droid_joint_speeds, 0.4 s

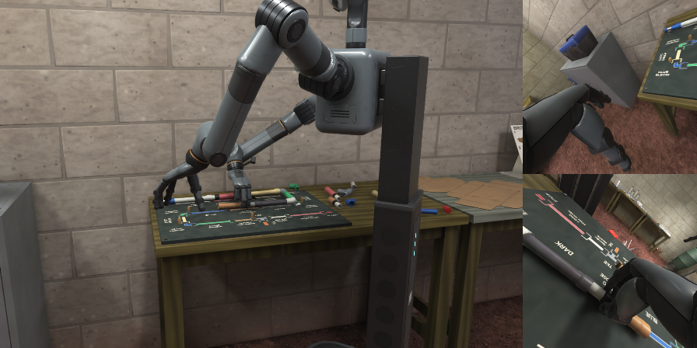R joints 54 28 -81 46 -65 73 58, 485 -55 32, 0 0 -100, -73 69 1, 18, tips 18 27 123, 25 63 124, 6 61 124, -14 43 56. L joints 21 120 -79 121 -31 -12 138, 386 453 180, 0 0 -100, -99 -13 0, 96, tips 17 13 122, 29 -106 123, 6 -107 125, -18 -107 121. Torso joints 784. Base. Camera -357 1385 543, 46 -86 -23, -88 -47 0

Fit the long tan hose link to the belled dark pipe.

[0.00, 0.00, -0.01, 0.00, -0.01, 0.01, 0.00, 0.97, 0.000, 0.000, 0.000, 0.000, 0.000, 0.000, 0.000, 0.000, 0.000, 0.000, 0.000, 0.000, -0.02, -0.02, 0.02, -0.01, 0.04, 0.00, -0.03, 0.00, 0.000, 0.000, 0.000, 0.000, 0.000, 0.000, 0.000, 0.000, 0.000, 0.000, 0.000, 0.000, 0.000, 0.000, 0.000, 0.000]
